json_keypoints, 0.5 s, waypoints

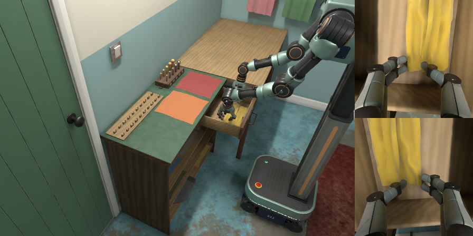R 468 -117 733, 4 18 -98, 100 1 4, 28, tips 0 -23 145, 12 22 147, -12 22 147. L 460 90 733, 5 -31 -95, -100 -3 -4, 28, tips 0 23 145, 12 -22 147, -12 -22 147. Base. Camera 162 1356 1828, 34 -67 -66, -89 -46 1
{"right": {"points": [463.1, -138.5, 851.3, 443.7, -116.8, 732.4, 492.0, -116.3, 734.5], "thumb": [0.0, -23.2, 145.3], "index": [11.5, 22.3, 146.7], "middle": [-11.5, 22.1, 146.7]}, "left": {"points": [454.6, 127.1, 847.2, 436.2, 89.6, 732.1, 484.5, 90.9, 734.1], "thumb": [0.0, 23.3, 145.3], "index": [11.5, -22.2, 146.6], "middle": [-11.5, -22.0, 146.7]}, "base": [0.0, 0.0, 0.000]}

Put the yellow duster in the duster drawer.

{"right": {"points": [466.6, -132.4, 844.7, 447.6, -116.1, 724.8, 497.3, -115.5, 727.3], "thumb": [0.0, -22.4, 145.3], "index": [11.5, 23.3, 146.7], "middle": [-11.5, 22.2, 146.6]}, "left": {"points": [459.2, 123.6, 841.6, 440.9, 90.0, 725.2, 490.6, 91.2, 727.7], "thumb": [0.0, 23.4, 145.3], "index": [11.5, -23.2, 146.6], "middle": [-11.5, -23.0, 146.7]}, "base": [-0.1, -0.2, 0.000]}
